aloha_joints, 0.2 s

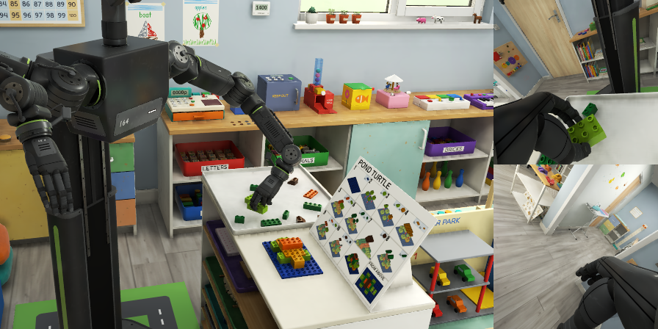R joints 56 139 -60 144 83 -44 46, 278 -441 421, -1 0 -100, 92 -39 -1, 81, tips 13 -10 103, 18 89 104, 3 90 105, -11 90 102, -24 88 86. L joints 30 64 -68 74 115 -70 -100, 317 370 59, -27 3 -96, 10 99 0, 26, tips 12 -21 104, 20 -60 105, 5 -60 105, -8 -35 48, -18 -35 43. Torso joints 837. Base. Camera 1013 -1094 910, -42 82 -40, 88 47 5
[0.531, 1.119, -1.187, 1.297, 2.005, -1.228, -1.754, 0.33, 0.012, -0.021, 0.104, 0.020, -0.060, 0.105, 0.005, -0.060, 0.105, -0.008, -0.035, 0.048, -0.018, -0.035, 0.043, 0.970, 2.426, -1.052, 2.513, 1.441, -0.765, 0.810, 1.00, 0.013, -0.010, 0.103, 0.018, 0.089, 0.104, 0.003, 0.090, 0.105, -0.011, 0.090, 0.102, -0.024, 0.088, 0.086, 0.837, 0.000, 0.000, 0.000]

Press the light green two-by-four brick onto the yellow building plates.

[0.538, 1.145, -1.182, 1.366, 2.005, -1.213, -1.692, 0.14, 0.015, -0.048, 0.095, 0.019, -0.046, 0.102, 0.005, -0.047, 0.101, -0.009, -0.036, 0.047, -0.018, -0.035, 0.043, 0.970, 2.426, -1.052, 2.512, 1.441, -0.765, 0.810, 1.00, 0.013, -0.010, 0.103, 0.018, 0.089, 0.104, 0.003, 0.090, 0.105, -0.011, 0.090, 0.102, -0.024, 0.088, 0.086, 0.837, 0.000, 0.000, 0.000]
